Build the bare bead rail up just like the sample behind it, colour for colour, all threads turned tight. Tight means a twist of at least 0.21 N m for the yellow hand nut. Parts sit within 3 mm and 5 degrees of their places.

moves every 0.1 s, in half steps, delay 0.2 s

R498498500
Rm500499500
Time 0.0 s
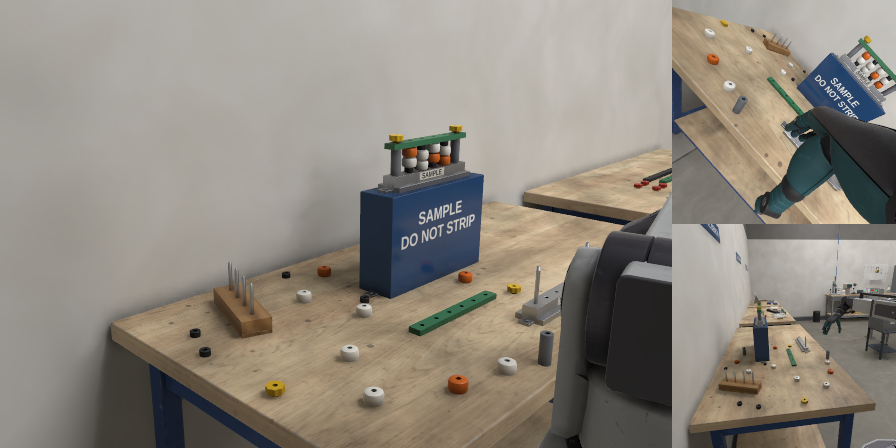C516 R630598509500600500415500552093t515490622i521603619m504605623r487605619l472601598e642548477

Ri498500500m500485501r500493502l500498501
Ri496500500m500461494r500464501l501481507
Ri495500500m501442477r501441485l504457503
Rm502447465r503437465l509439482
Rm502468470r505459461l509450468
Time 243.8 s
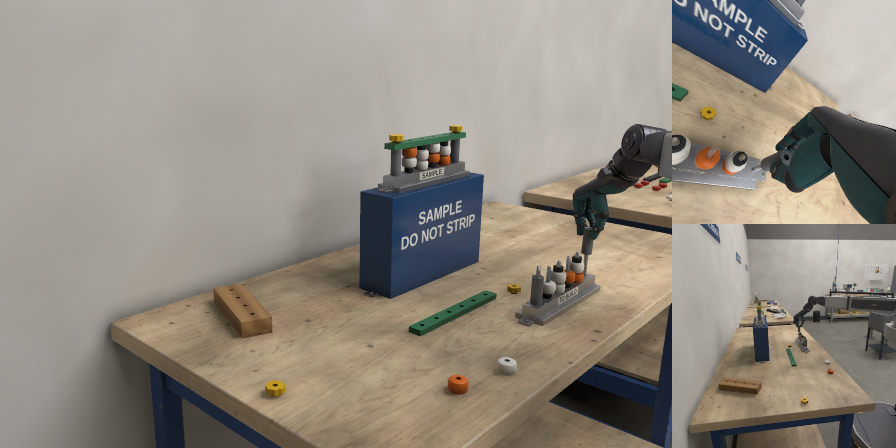C516 R637599584503600500457501590016t515531622i521562623m504563624r487556620l472558608e655548535

R500540502
R500530502t499503499m500498499
R500524500t499501500m500499500
R500516500t499500500i500501500m500501500
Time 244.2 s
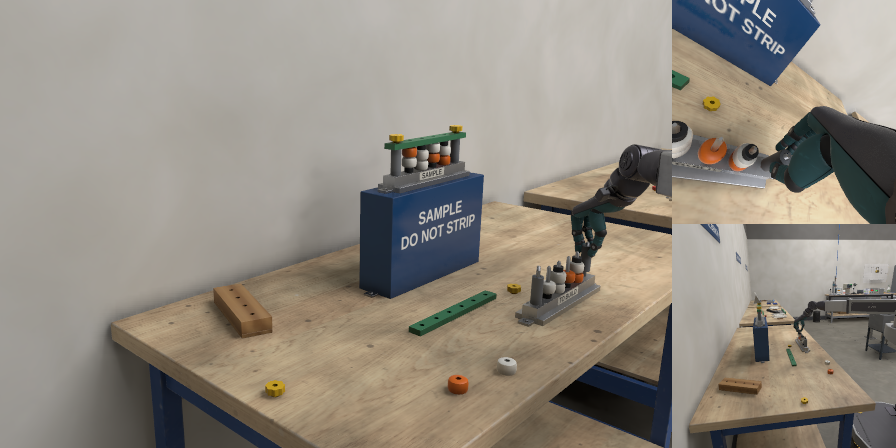C516 R638609584503600500457501590016t516531622i521562623m504562623r487556620l472558608e655556536

Rt500499500m500501500r500501500l500501500
Ri500502500m500502500r500502500l500502500
R498502502t500499500
Rt500497500i500503500m500503500r500504500l500504500
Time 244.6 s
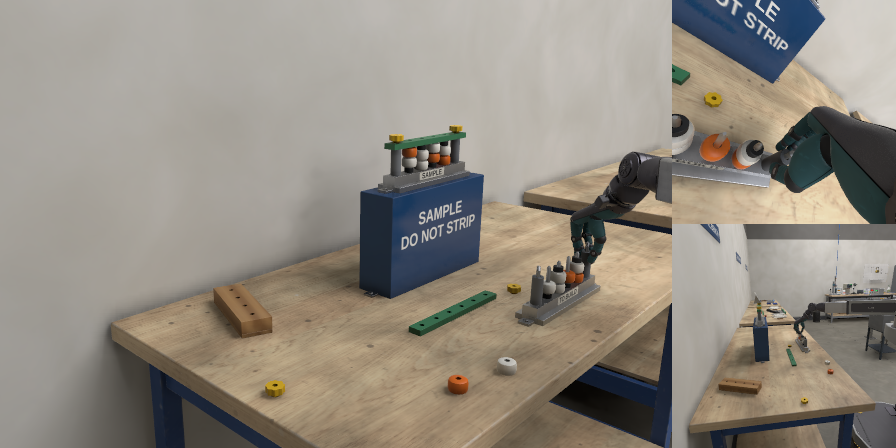C516 R638611584503600500457501590018t515530623i521562623m504563624r487556620l472558608e655559535

Rt500494499i500507500m500506499r500507500l501506500
Ri500508500m500506499r500511500l501510500
Ri500505500r500508499l500511500
Rr500507500
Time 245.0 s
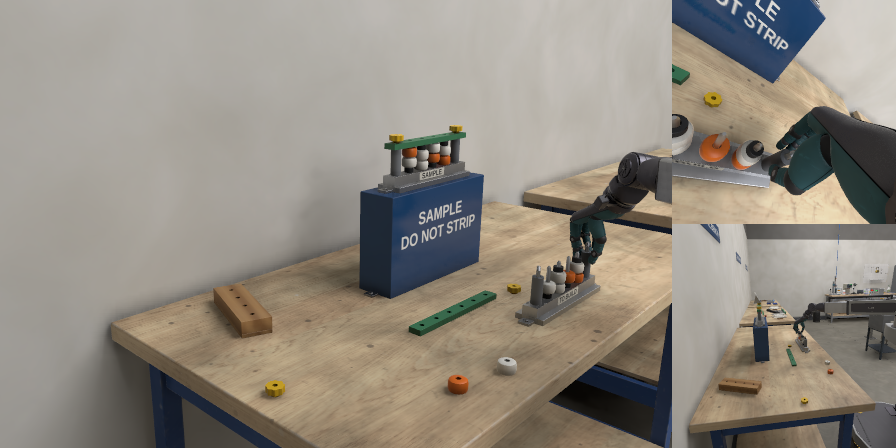C516 R637612584503600500457501590026t515527622i521567623m504568623r487562620l473563608e655559536

R500498500r500504500
R500488500
R500472500t500499501i500501500m500501501r500503500l500502500
R498454500t500495501i500505500m500505501r500506500l500505499
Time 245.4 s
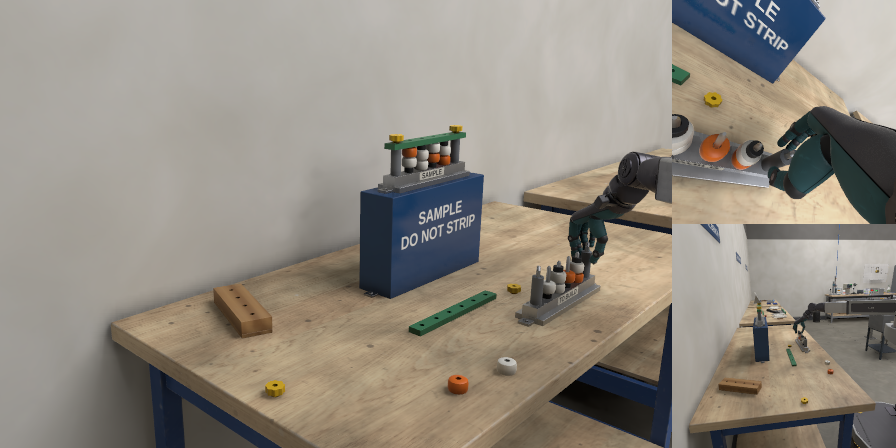C516 R637611584503600500457501590032t515524621i521571623m504571623r487570620l473573608e655559535

R493440497t500494500i500506500m500506500r500506500l500506499
R467448478498506500500
R438464455498512500500
R421476442500512500500t500499500
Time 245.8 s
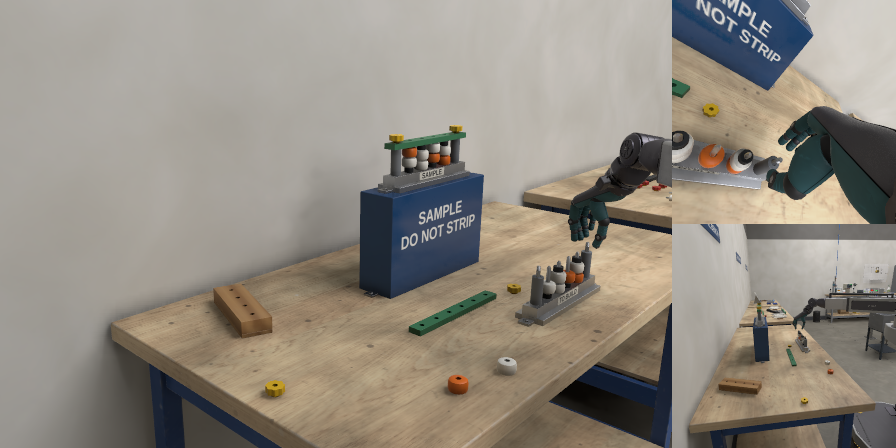C516 R637602583503600500457501590039t515521622i521575623m504575623r487575620l473577607e655551535

R418482435500512500500
R419488430500512502500
R421492428500512502500l500499500
R424496425500512500500
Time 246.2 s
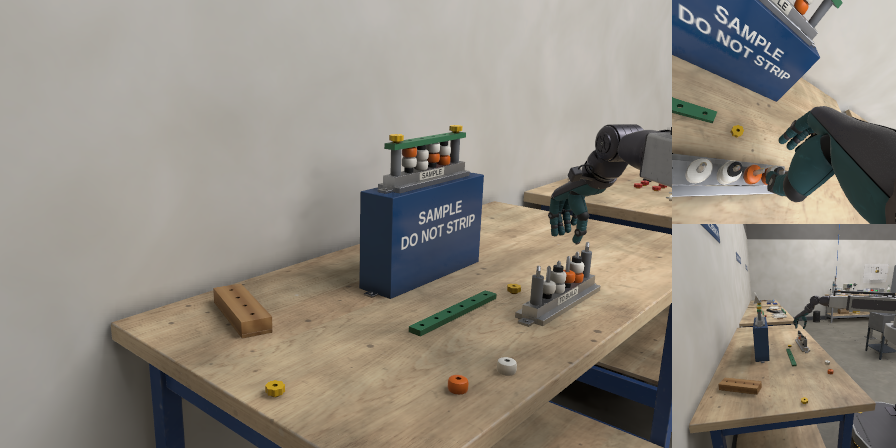C516 R622596571503600500466501594044t515518622i521577623m504577623r487577620l472579607e640546523

R428500422498512500500l500501500
R429504420498512502500l500501500
R431506420500512502500
R433510417500512502500
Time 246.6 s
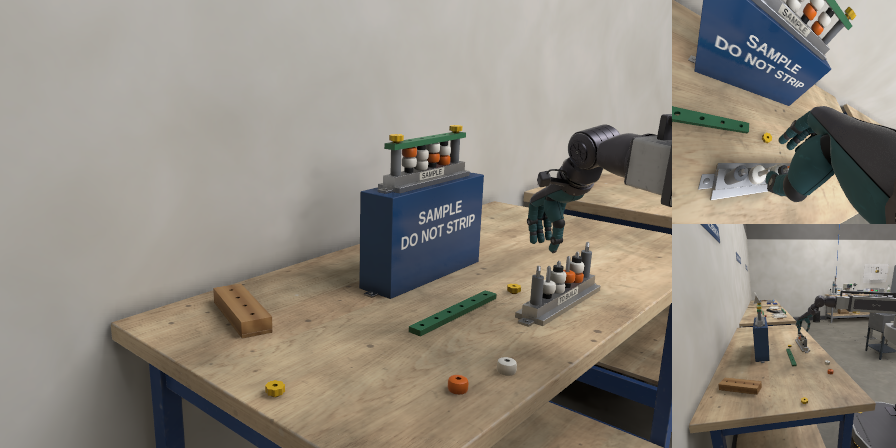C516 R603595552502600500476501597044t515518622i521577623m504577623r487577620l472579607e625545506

R435514417498512500500
R435518417498512500500
R435520419498510502500
R435522419498510502500
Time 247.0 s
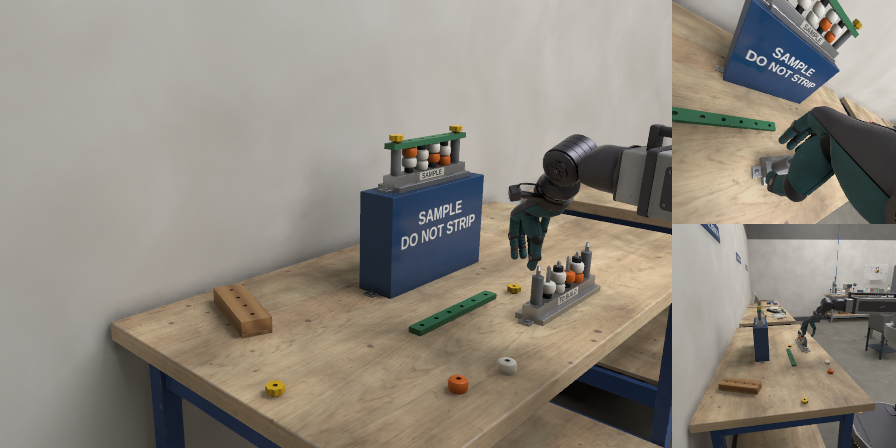C516 R588597533502600500486500599044t515518622i521577623m504577623r487577620l472579607e612547489

R435524419498510500500
R438524421498510500500
R439526418498508502500
R441528416498508502500
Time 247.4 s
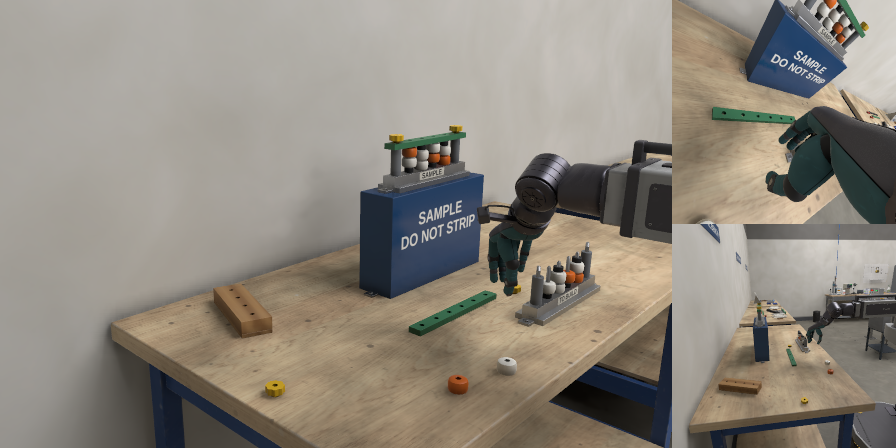C516 R575601517501600500493500600044t515518622i521577623m504577623r487577620l472579607e599551473

R441528416498508500500
R443528415498508500500
R447530417498508502500
R452532422498508502500
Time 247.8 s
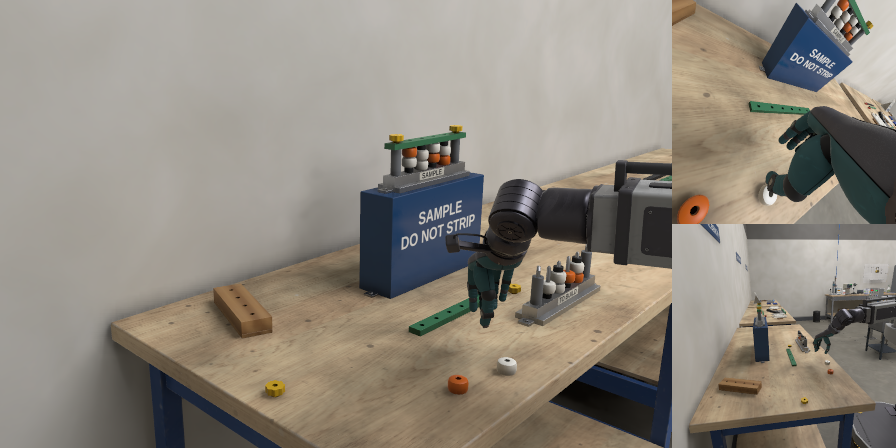C516 R562607498501600500500500600044t515518622i521577623m504577623r487577620l472579607e587556458

R460532432498506500500
R473528454498506500500
R488522478
R495512495
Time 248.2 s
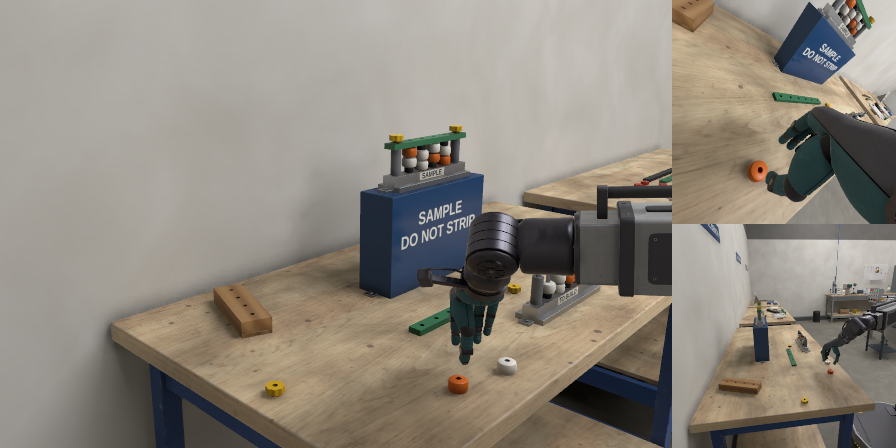C516 R551615479500600501506499600044t515518622i521577623m504577623r487577620l472579607e577561444

hold
hold
hold
hold
hold
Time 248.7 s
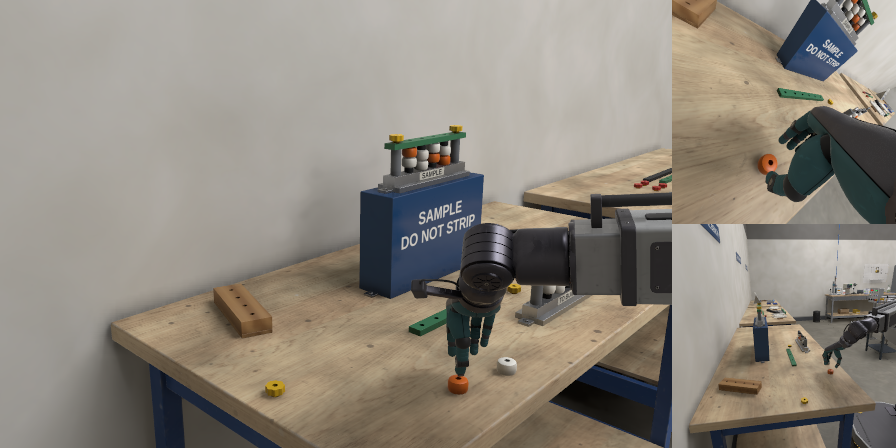C516 R549617477500600500508500600044t515518622i521577623m504577623r487577620l472579607e575564441

hold
R502500502
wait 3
R498512502
R498526502
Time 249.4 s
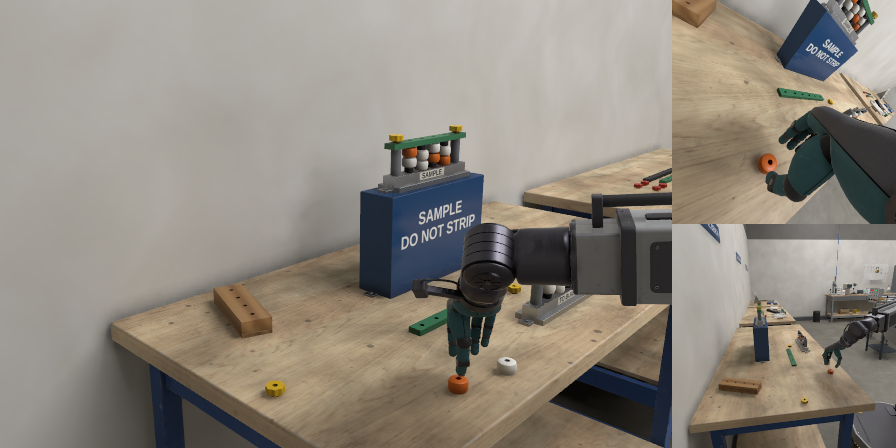C516 R550617477500600500508500600044t515518622i521577623m504577623r487577620l472579607e575564441

R498534502
R500536502t500502500i500496500m500498500r500498500l500491501
R500532502t500505500i500493500m500495500r500494500l500489501
R500524502t500509500i500493500m500492500
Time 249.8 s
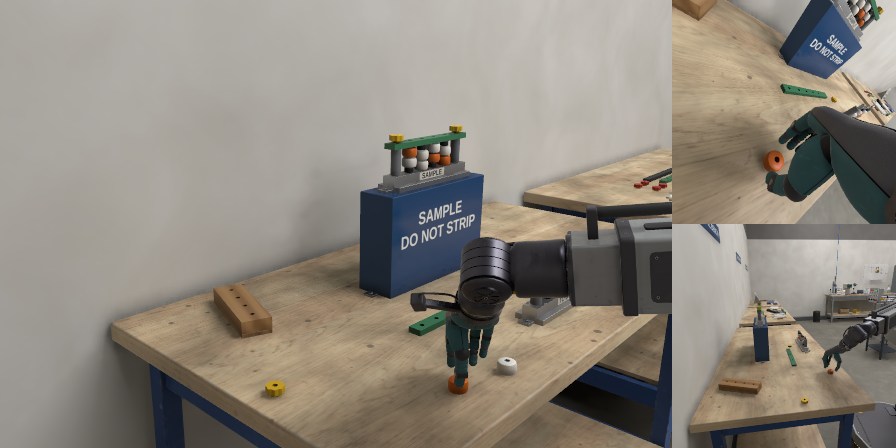C516 R549623477500600500508500600044t515518622i521577623m504577623r487577620l472579607e575568441

R500512502t500510500i500493500m500495500r500494500
Rt500504500i500495500m500495500r500494500
Rt500503500m500496500
Rt500502499i500496499m500499500r500494500l500497500
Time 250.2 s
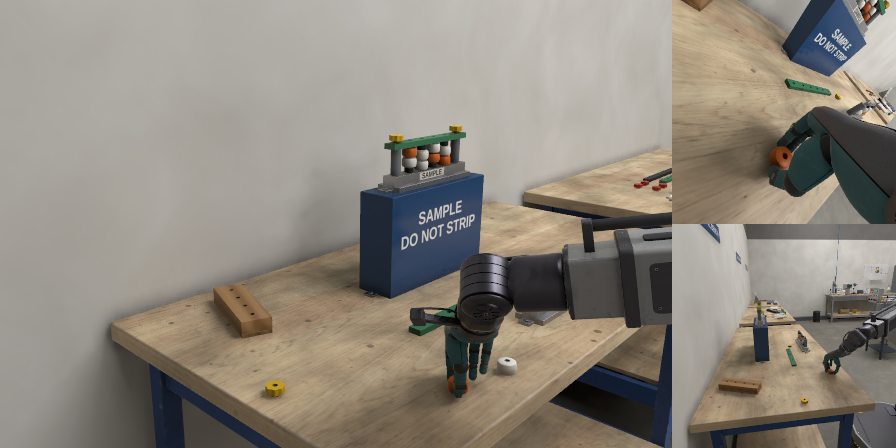C516 R549627477500600500508500600029t515526622i521569623m504570623r487570620l472569608e575572441

Rt501508498i500494499m500499500r500495500l500496500
Rt501510497i500494499m500499499
Rt501511497i499494499
Ri499493499
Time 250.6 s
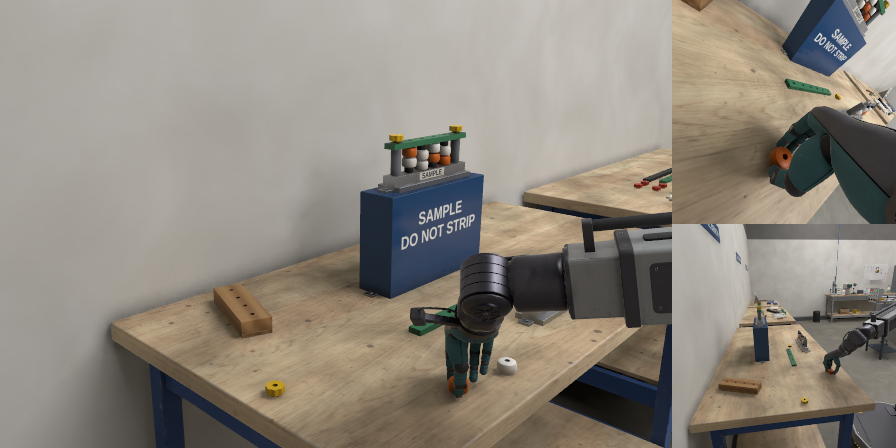C516 R549627477500600500508500600027t515526622i521567623m504569623r487564620l472566608e575572441

Rt501510497i499491498m501496499r500498500l500498500
hold
R500498502
R500490502
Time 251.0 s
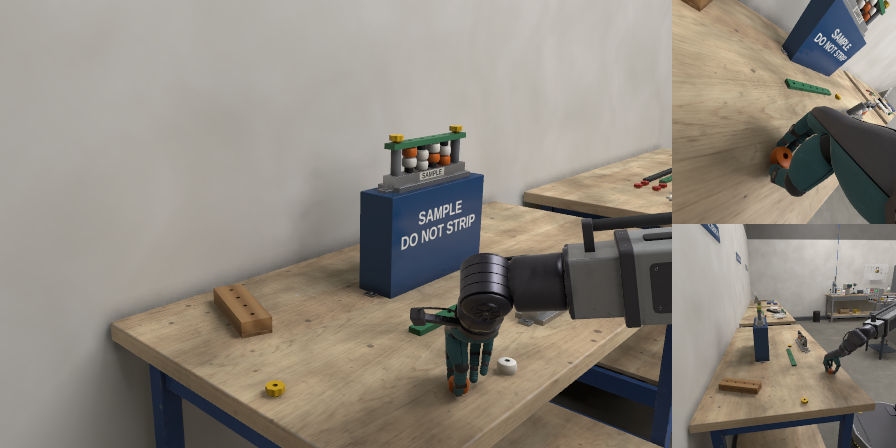C516 R549627477500600500508500600025t515528621i521567623m504568623r487562620l472564608e575572441

R501478506t502512497m500497499
R509472523500492500500t502513496
R516468542500482500500i500491498
R527466564500474500500
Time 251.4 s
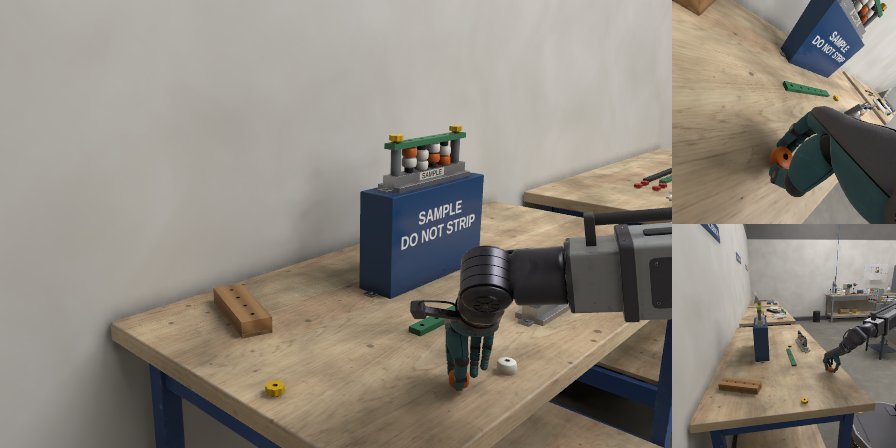C516 R549624477500600500507500600025t515527622i521567623m504568623r487561620l472563608e575570441

R534466581500470500500t502514496i500490498m500496499
R538464590500470500500t503515496
R540466590502472500500
R542466588502472500500t502514496i499489498m500495499
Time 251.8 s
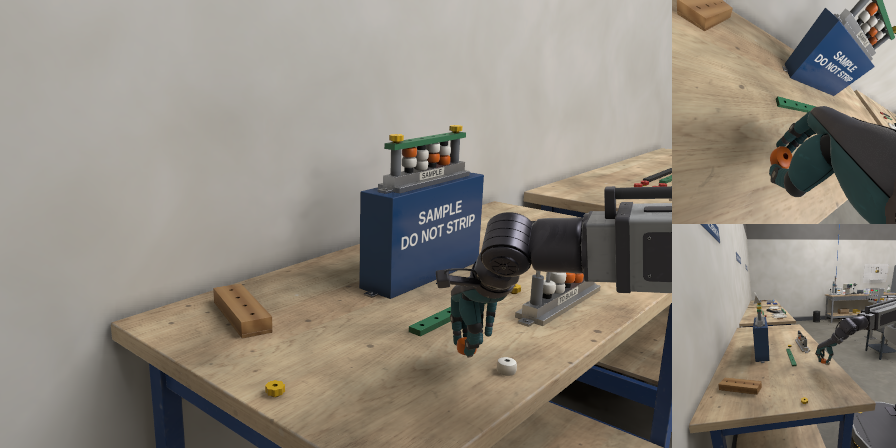C516 R556616492500600499487501599025t515528621i522567623m504568623r487561620l472563608e584564452

R546466587500470500500t501512496i499489498
R551464584500470500500t501511497i499490498m500496499
R556464579502468500500t501510497i499491498
R563462571502468500500t501508498i499492499m500497499
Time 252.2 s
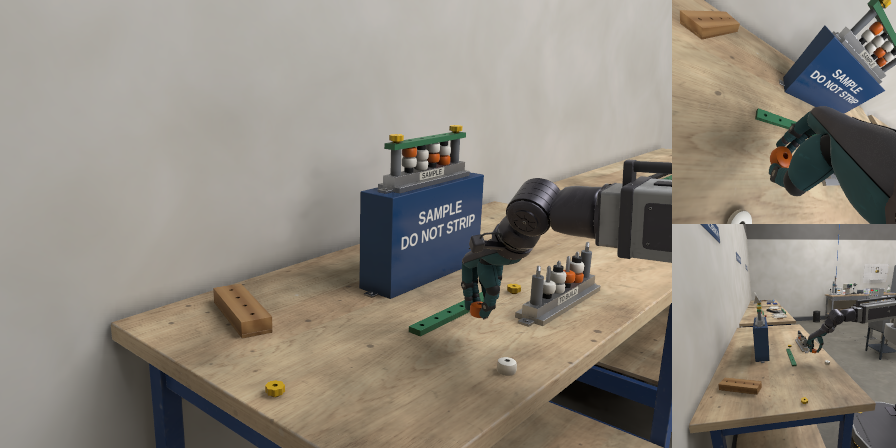C516 R564610509500600499467501595025t516528621i522567623m504568623r487561620l472563608e596558469

R570462566502466500500t501508498i499493499
R575462563500466500500m500498499
R577466560500466500500t501507498
R577470562502466500500t501506499i500495499
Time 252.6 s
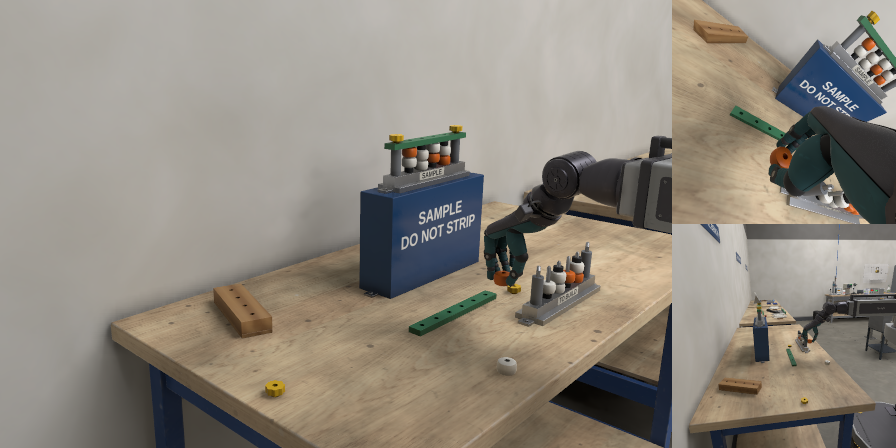C516 R577601525500600500445500584025t516527622i521567623m504568623r487561620l472563608e611551484

R578476564500464498500t501505499i500496499m500499500
R573480569500464498500
R569488572500466500500
R560498566500470500500
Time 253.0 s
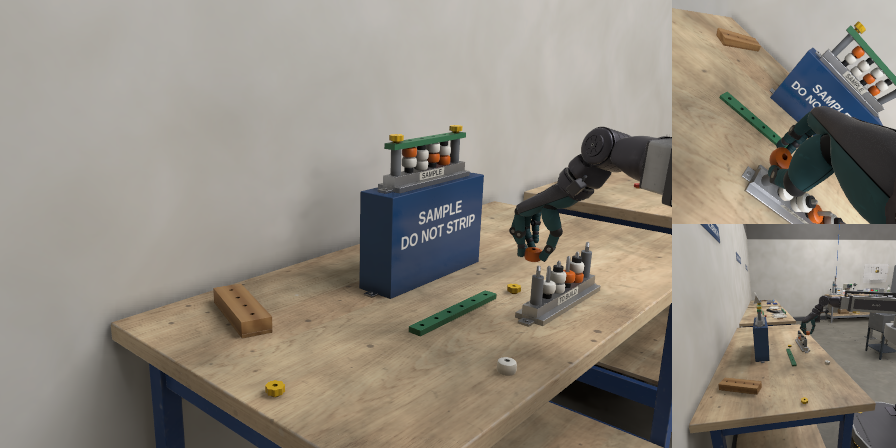C516 R596594540500600500423500564026t516526622i521566623m504568623r487561620l472563608e629546500

R550508557500472498500t500505499
R530514539500480498500i500497500
R514516520502488498500t500504499
R504510507
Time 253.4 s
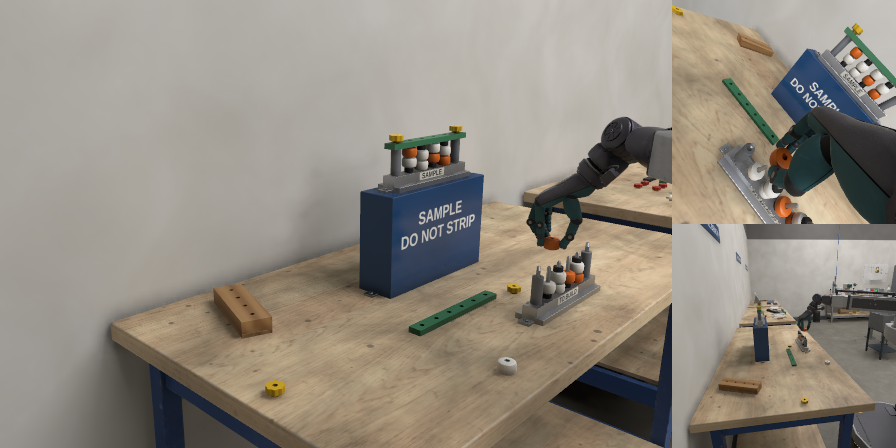C516 R608594553500600500411500545026t515526622i521566623m504568623r487561620l472563608e641545519

R500502502500500500500t501504499m501500500
R500500500
hold
Rt501506499
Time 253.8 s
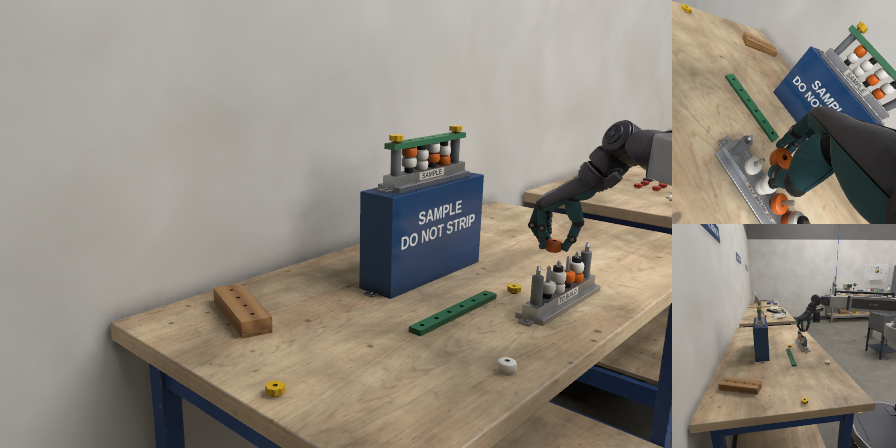C516 R609595555500600500409500542027t515526622i521566623m504568623r487561620l472563608e643546522

hold
R498500500
Rt501505499
hold
Rt501504499
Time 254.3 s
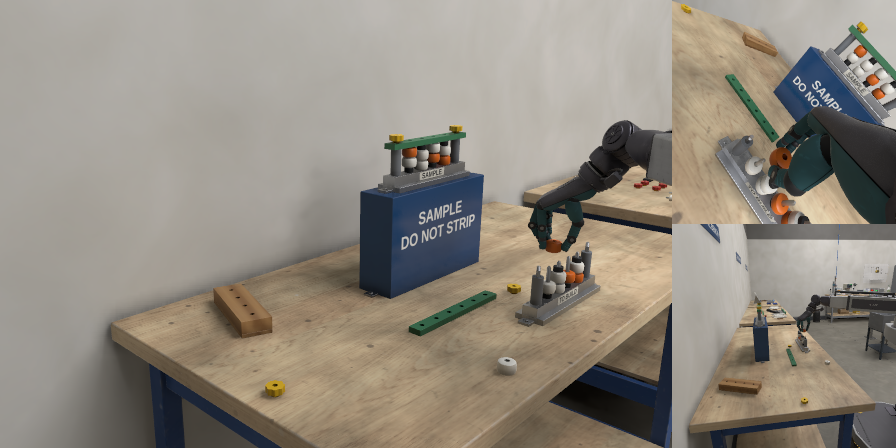C516 R609595555500600500409500542026t515526622i521566623m504568623r487561620l472563608e643546522

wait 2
R494514491
R490526482m499499500
R493526485
R497522496
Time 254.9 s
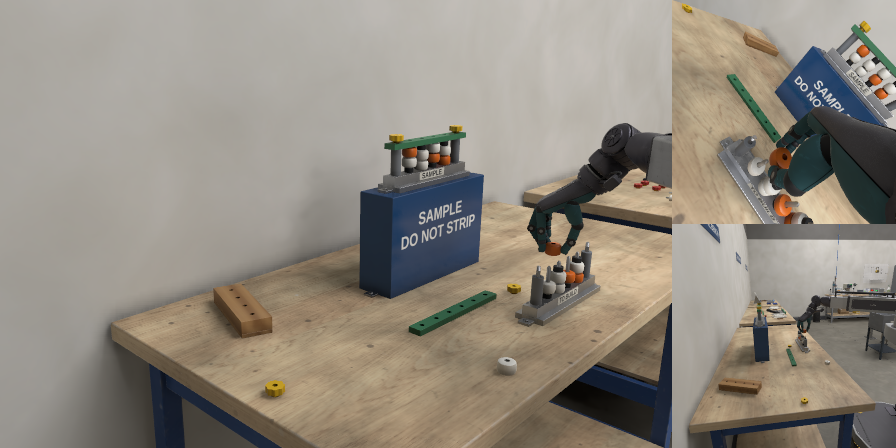C516 R609597553500600500409500542027t515526622i521566623m504568623r487561620l472563608e642547521

R497518507
R496516509t501504499
R499512506
R500506502t501503499
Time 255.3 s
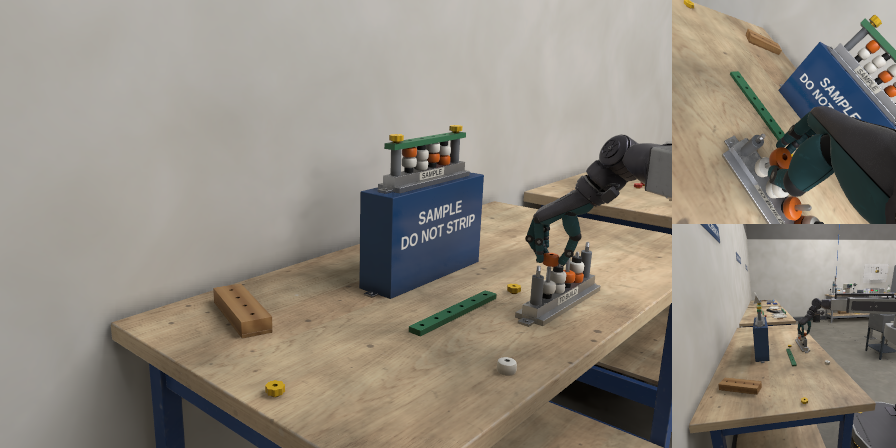C516 R608602552500600500409500542027t516526622i521566623m503568623r487561620l472563608e641551520

R500502500
hold
Rt500506499
Rt500507498m501499499
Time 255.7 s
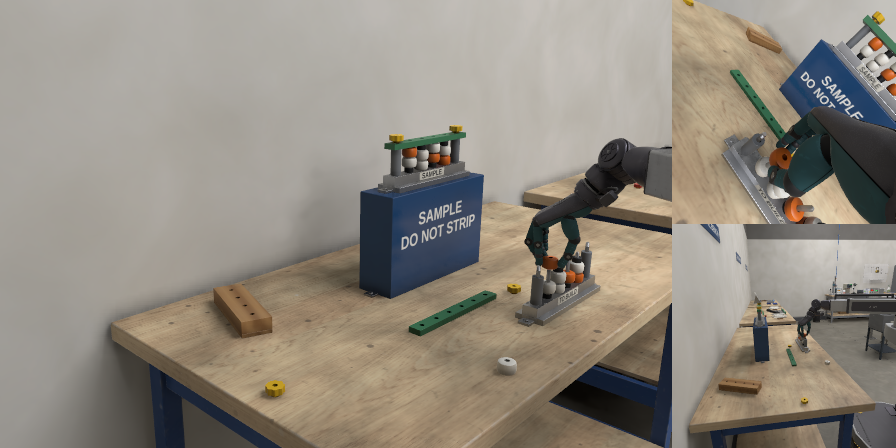C516 R608603553500600500409500542027t516525622i521566623m503568623r487561620l472563608e641553520

R500502502
R500510502t501505499
R502520502t501506499
R502524502i499496499
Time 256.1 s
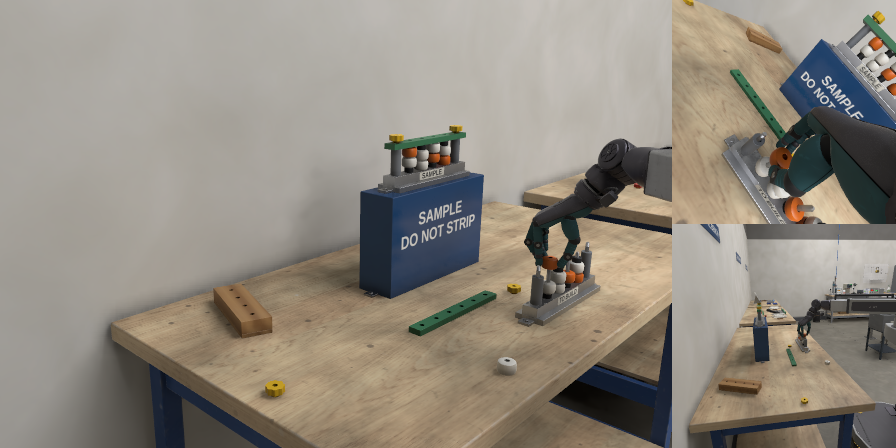C516 R608604553500600500409500542026t515526622i521566623m504568623r487561620l472563608e641553520

R500524502t501505499i500497500m500499500
R498522502t500502500i500499500m500499500
R498516502t500499500i501500500m500501500
Rr500501500l500501500
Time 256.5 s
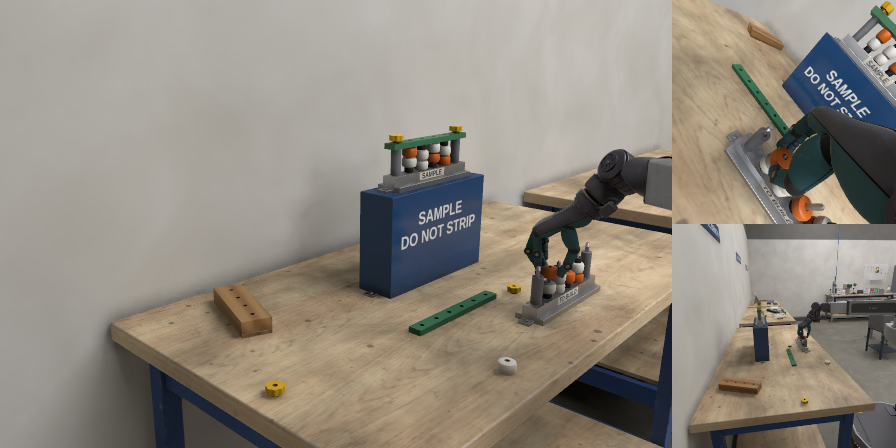C516 R608609553500600500409500542027t516526622i521567623m504568623r487561620l472563608e642557520

R500502500t500499500i500501500m500501500r500502500l500502500
Rt500499500m500502500
Rt500497500i499504500m500503500r500504500l500504500
Rt500494500i500509500m500507500r500508500l500509500
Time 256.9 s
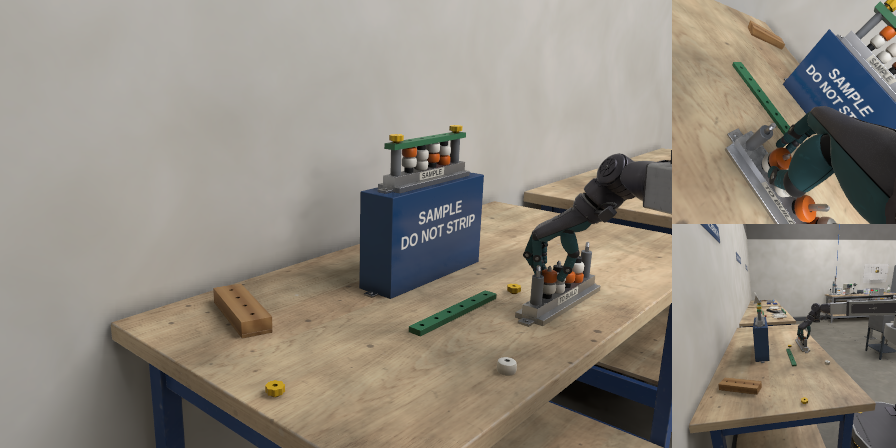C516 R608610553500600500409500542029t515525622i522568623m504569623r487562620l472564608e642559521

Rt500495500m500505500r500508500l501509500
Rt500497500i500504499m500503500r500509500l501508500
Rr500507500l500506499
R500498502
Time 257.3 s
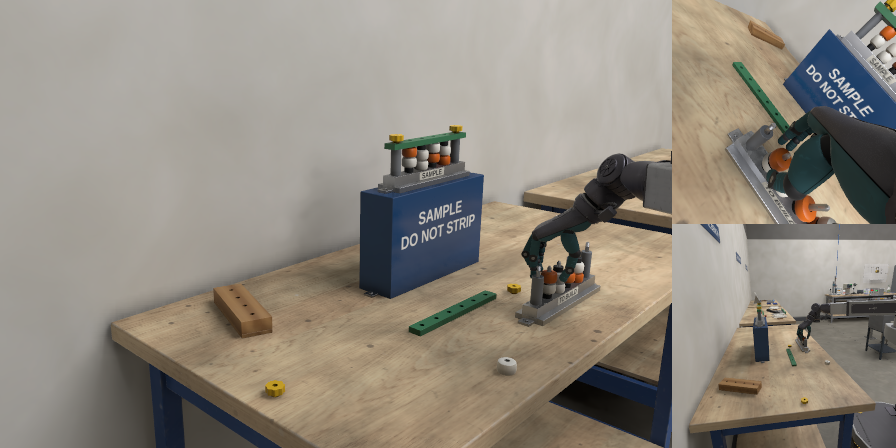C516 R608610553500600500409500542041t515520622i522576624m504575623r487570620l472573608e642559520

R500488502
R500474500500498500500t500499500i500501500m500501500r500502500l500502500
R500454498500494500500i500502500m500502500r500502500l500502500
R497440494500488500500t500499500
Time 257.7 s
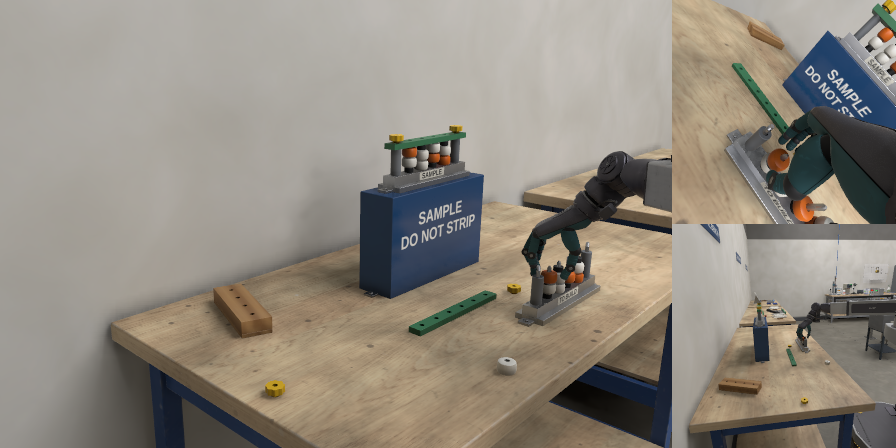C516 R608609553500600500409500542041t515519622i521575623m504575623r487575620l472577607e642558520

R489438478500478500500
R482446459498470500500
R470476439498466500500
R457506425500464500500
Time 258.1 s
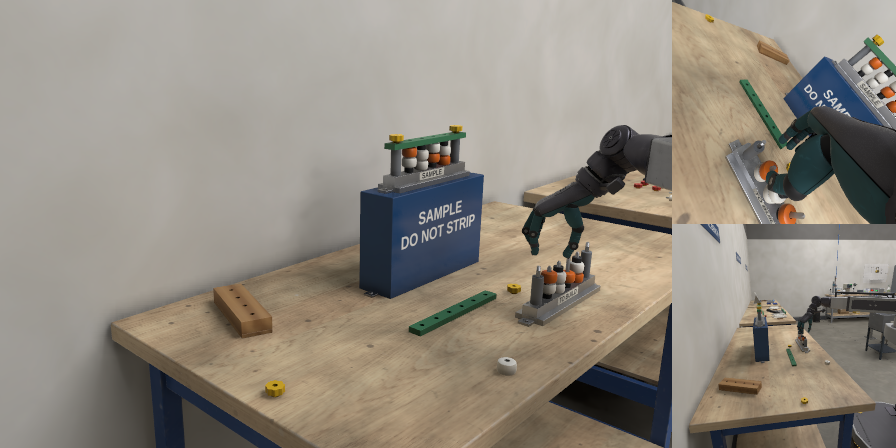C516 R606596549500600501405500530044t515519622i521577623m504577623r487577620l472579607e641548520

R449526418500466500500
R449536418498468500500
R449540416498468500500
R449540416498468500500
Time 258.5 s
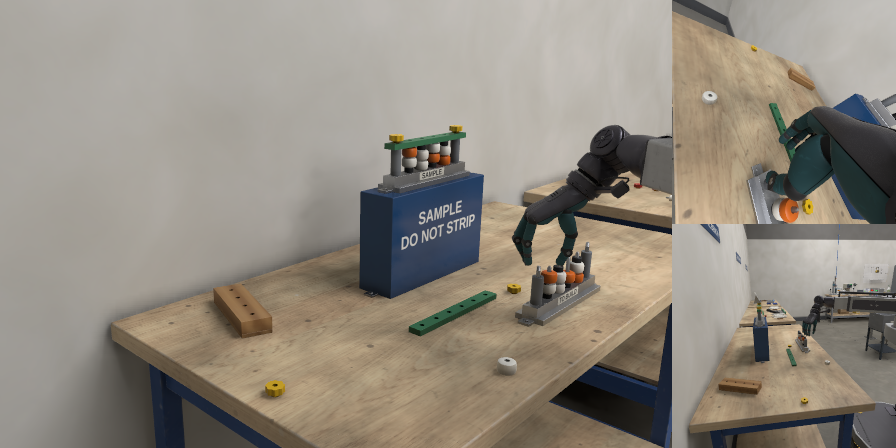C516 R597597532500600501400500504044t515518622i521577623m504577623r487577620l472579607e635547512

R449536414498466500500
R449532414498466500500
R449530414498466500500
R450532414498466500500
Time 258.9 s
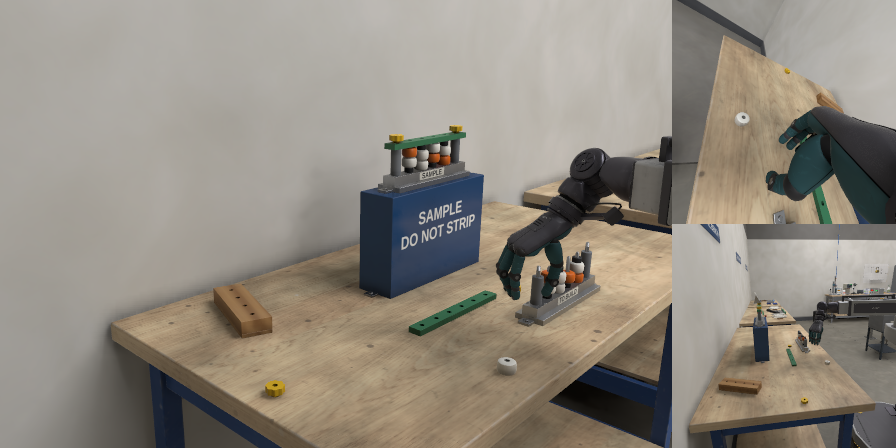C516 R587605516500600500402500482044t515518622i521577623m504577623r487577620l472579607e625554502

R454534423500468500500
R461536434500472500500
R473532458498482500500
R488526482498488500500
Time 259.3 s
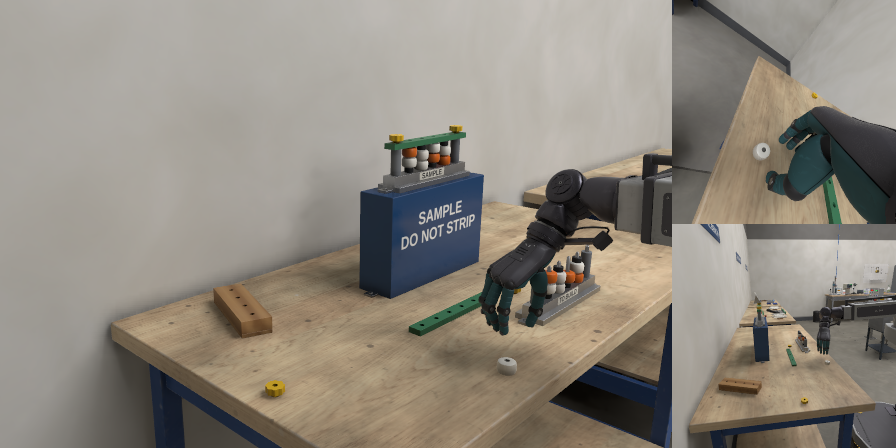C516 R576613495501600501410501456044t515518622i521577623m504577623r487577620l472579607e615559491

R497514496
R500504500
hold
hold
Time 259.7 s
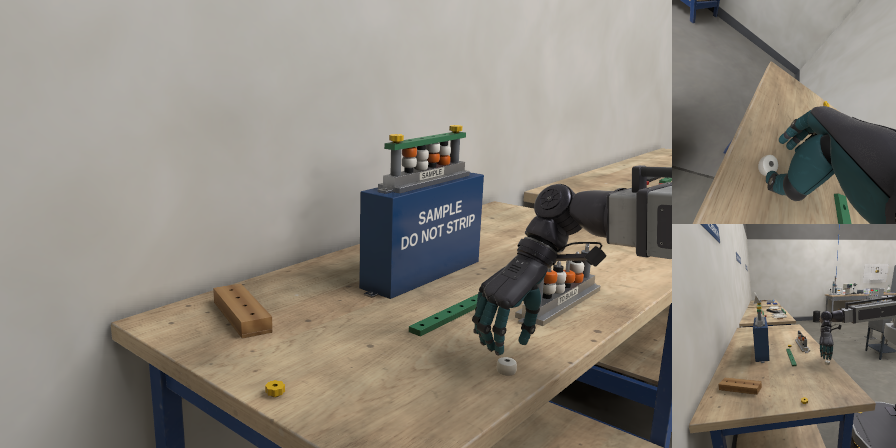C516 R573617491500600500414501449044t515518622i521577623m504577623r487577620l472579607e610564489

hold
hold
R501500504
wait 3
R501514504
R501528504
R501536504
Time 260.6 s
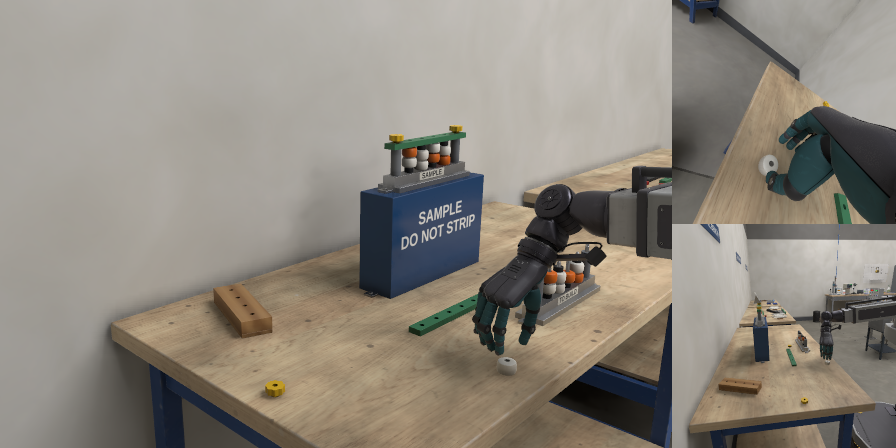C516 R573617491500600500414500449044t515518622i521577623m504577623r487577620l472579607e610564489

R501536504t500503500i500498500m500498500r500498500l500498500
R501532504t500506500i500495500m500495500r500494500l500495501
R500522502i500492500m500492500l500494501
R500512502t500505500i500491500m500495500r500494500l500493501
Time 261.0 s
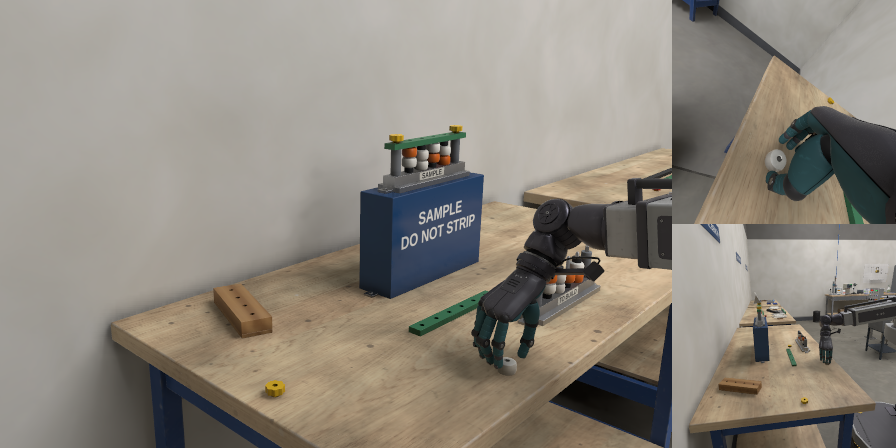C516 R573624491500600500414500449043t515519622i521577623m504577623r487577620l472579607e610570489

Rt500504500i500497500m500495500r500494500
Rt500504500i500497500m500496500
Rt500501499i500501500m499500500
Rt500507498i499497500m500499500r500497500l500496500
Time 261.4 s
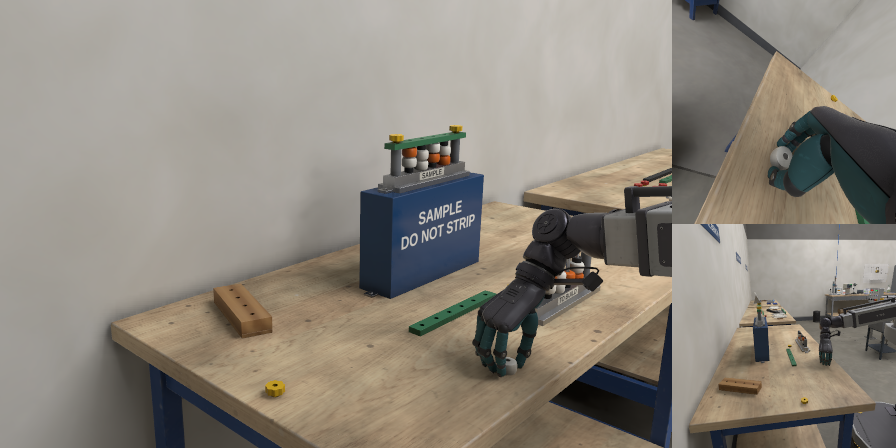C516 R573627491500600500414500449029t515525622i521568623m504570623r487570620l472571608e610572489

Rt501512496i499495499m500498499
Rt501511497
Ri500493499m500495499r500498500l500498500
Rt500509498i500492499
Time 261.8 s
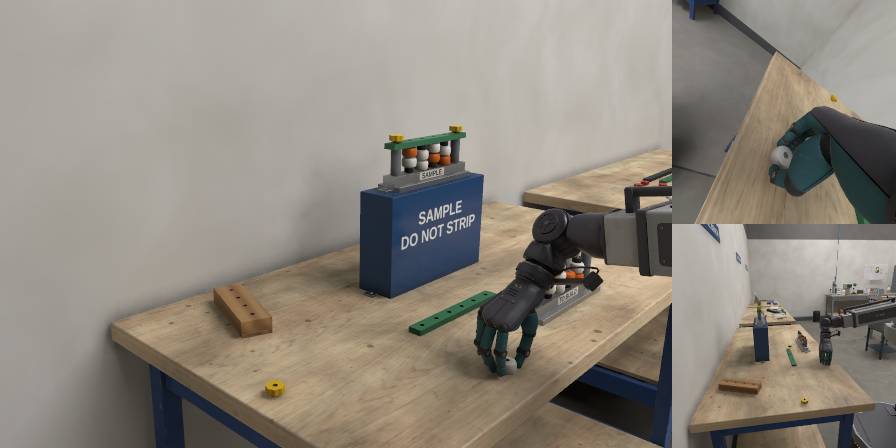C516 R573627491500600500414500449026t515528621i521568623m504569623r487565620l472567608e610572489

Rt500510498
R500498502t501511497m501495498r500499500l500499500
R500488502t501513496i500492498m501494498r500498500l500498500
R503476504500502500500t501512497
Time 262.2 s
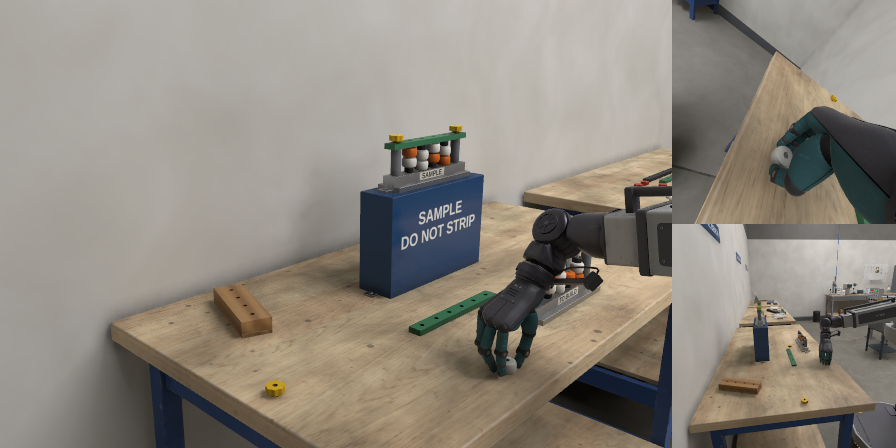C516 R573627491500600500414500449025t515528622i521567623m504568623r487564620l472565608e610572489

R514468520500510500500
R528460541500518500500
R540454559498522500500
R549450572500524500500t501513496i499493499
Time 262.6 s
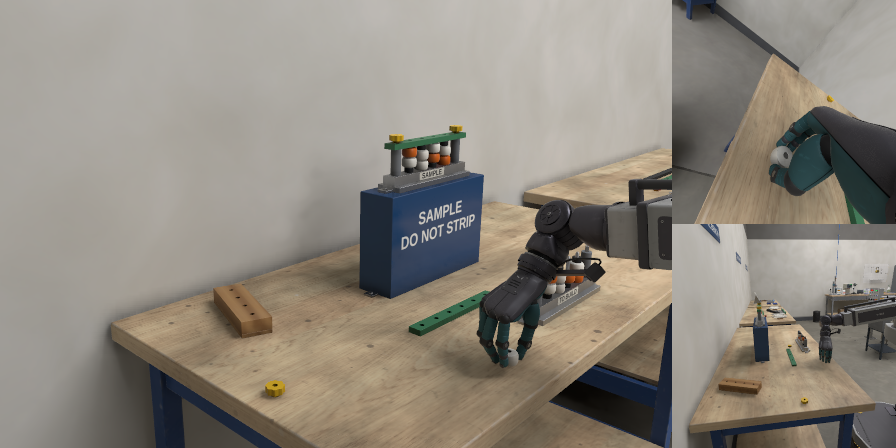C516 R574624492500600500413501450025t515528622i522567623m504568623r487562620l472564608e612568490

R554448577500526500500
R554448577500526500500
R553448575500526500500
R554448577500526500500t501511497i500493499m500495499
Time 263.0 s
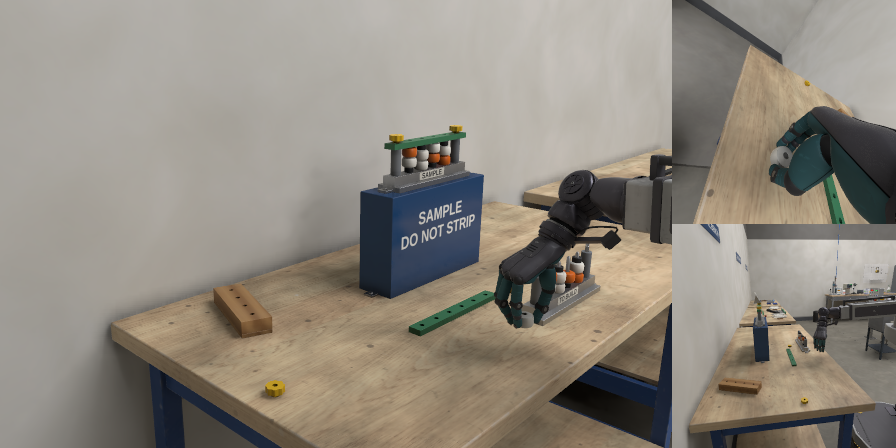C516 R585612507500600500405500469025t515528622i521567623m504568623r487562620l472563608e622560498

R552452579502528500500t501510497i500494499m500496499
R553458581502530498500t501509498
R553466585500530498500t501508498i499495499
R552476590500530500500t501507498
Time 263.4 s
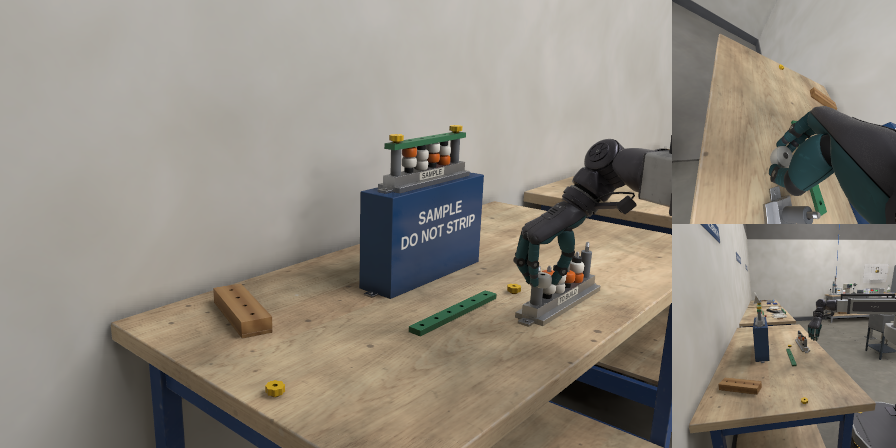C516 R595601522499600499401499486025t515528622i521567623m504568623r487562620l472563608e633550508

R553486592502530500500i499496499
R553490592502530500500t500506498i500496499m500497499
R553492592502528500500
R552494590500528498500t500508498i500495499
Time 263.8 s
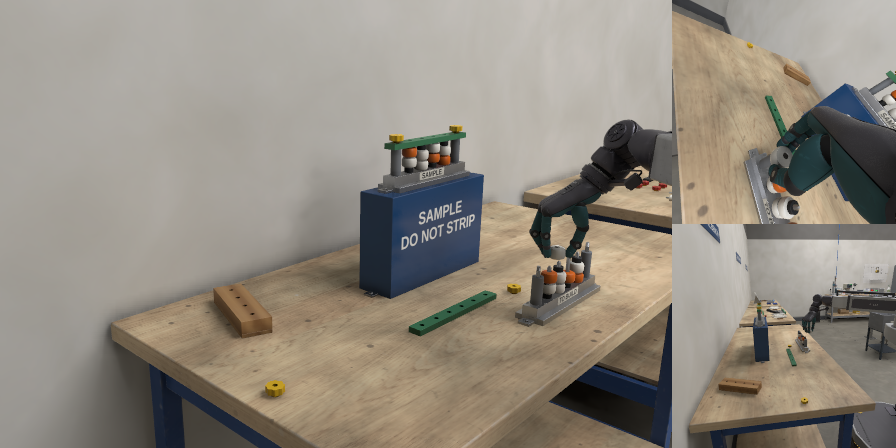C516 R608594543499600500401500512026t516527622i521567623m504568623r487562620l472563608e643546520

R550498586500526498500t501511497i500494499m500496499
R541504575502522500500t501513497i499493499m500495499
R528512550502518500500
R515516526502512500500
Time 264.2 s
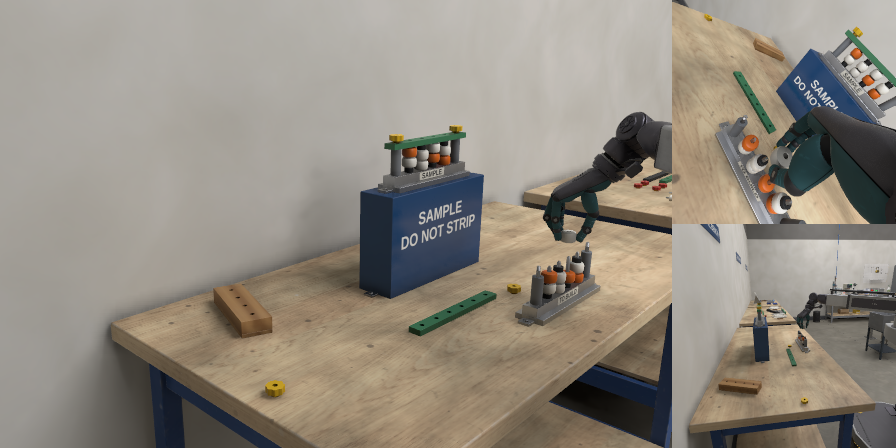C516 R620593563500600499405500533025t515527622i521567623m504568623r487562620l472563608e652544533

R504510509t500510497
R499504504t500507498i500494499m501496498
Rt500505499i500496499
Rt500504499m500497499
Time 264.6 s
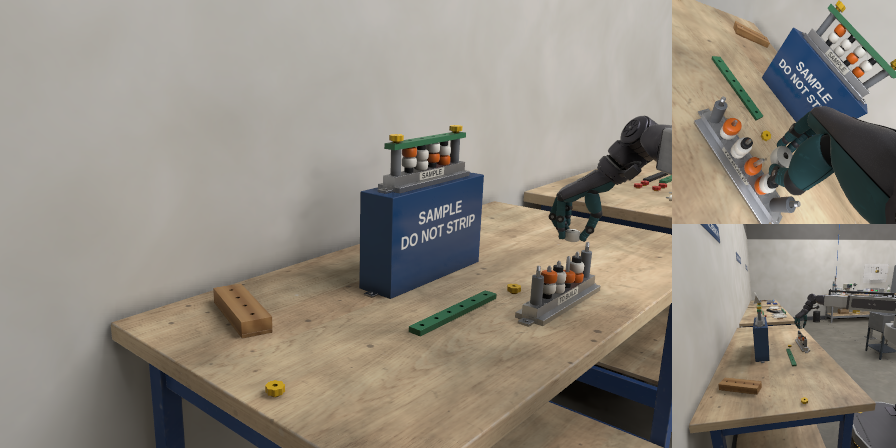C516 R624595570500600500409500541025t516528622i521567623m503568623r487562620l472563608e655546537

Ri500497499
Rt500507498i500496499
R498500498t500509497i500495499
Rt501511497m501496499
